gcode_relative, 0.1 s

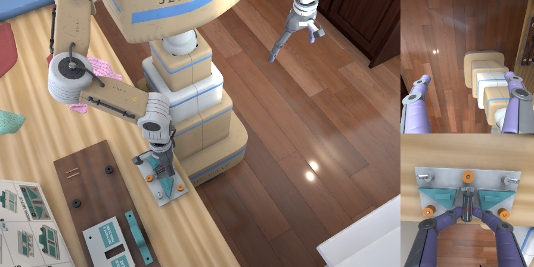R 413 -272 757, 0 -1 -100, -100 -1 0, 12, tips 0 -14 145, 0 14 146. L 357 200 972, 0 0 -100, 0 -100 0, 126, tips 0 75 146, 0 -74 147. Base. Camera 885 -406 1778, -44 24 -86, 50 87 -1

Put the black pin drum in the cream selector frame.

T1 G91 G1 X-0.1 Y0.1 Z-1.9 A0.0 B0.0 C0.0 S0.0
